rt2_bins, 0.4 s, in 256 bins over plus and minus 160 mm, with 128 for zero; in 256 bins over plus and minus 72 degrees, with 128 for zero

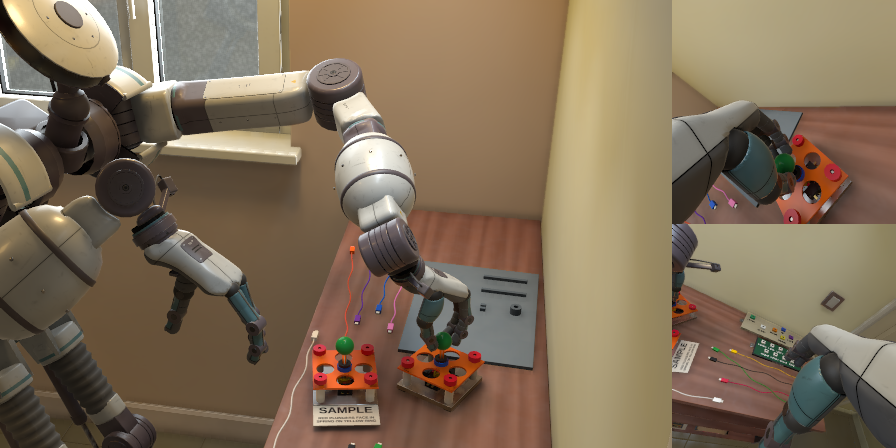R 618 -331 319, 0 0 -100, 100 0 0, 119, tips 21 -14 152, 30 130 154, 6 130 155. L 841 99 110, 0 2 -100, -52 -85 -2, 26, tips 22 -37 152, 34 -83 154, 9 -83 154. Base. Camera 1216 -1279 1059, -35 82 -45, 92 40 1

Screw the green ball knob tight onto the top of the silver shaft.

0 128 128 128 128 128 128 0 128 128 128 128 128 128 128 128 128 128 130 128 128 129 60 234 127 128 128 128 129 128 128 129 128 128 128 128
